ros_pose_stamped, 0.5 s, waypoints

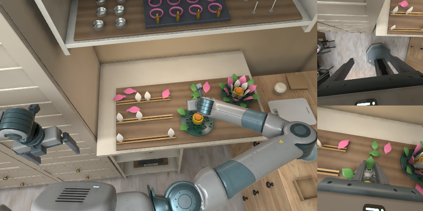R 551 -482 73, 58 -10 -81, -17 -99 0, 33. L 343 139 322, 0 0 -100, 0 -100 0, 128. Base. Camera -17 -174 1120, 50 -10 -86, -26 -97 -4
right_pose: {position: {x: 0.5507, y: -0.4823, z: 0.0727}, orientation: {x: 0.948, y: -0.080, z: 0.306, w: 0.027}}
right_gripper: {position: 0.0329}
left_pose: {position: {x: 0.3435, y: 0.1389, z: 0.3222}, orientation: {x: -1.000, y: 0.000, z: 0.001, w: 0.001}}
left_gripper: {position: 0.1280}
base: {forward: 0.0000, left: 0.0000, turn_left: 0.000}

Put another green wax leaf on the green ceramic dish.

right_pose: {position: {x: 0.5502, y: -0.4824, z: 0.0560}, orientation: {x: 0.947, y: -0.085, z: 0.308, w: 0.025}}
right_gripper: {position: 0.0310}
left_pose: {position: {x: 0.3434, y: 0.1389, z: 0.3222}, orientation: {x: -1.000, y: 0.000, z: 0.001, w: 0.000}}
base: {forward: 0.0000, left: -0.0001, turn_left: 0.000}
